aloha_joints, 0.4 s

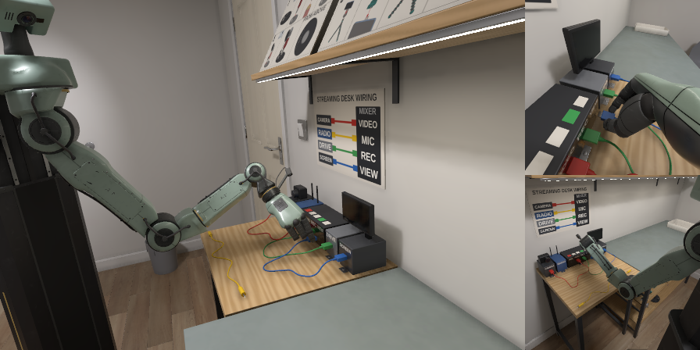R joints -48 27 90 -38 -93 96, 614 398 53, 33 33 -88, 66 -75 -3, 6, tips 19 39 149, 21 75 150, 8 54 76, -13 52 68. Torso joints 556. Base. Camera 939 -498 504, -45 86 -24, 89 44 -10
[-0.838, 0.480, 1.568, -0.668, -1.628, 1.671, 0.05, 0.019, 0.039, 0.149, 0.021, 0.075, 0.150, 0.008, 0.054, 0.076, -0.013, 0.052, 0.068, 0.556, 0.000, 0.000, 0.000]

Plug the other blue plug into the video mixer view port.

[-0.835, 0.500, 1.536, -0.661, -1.617, 1.681, 0.00, 0.021, 0.046, 0.147, 0.022, 0.068, 0.149, 0.008, 0.054, 0.077, -0.013, 0.052, 0.068, 0.556, 0.000, 0.000, 0.000]
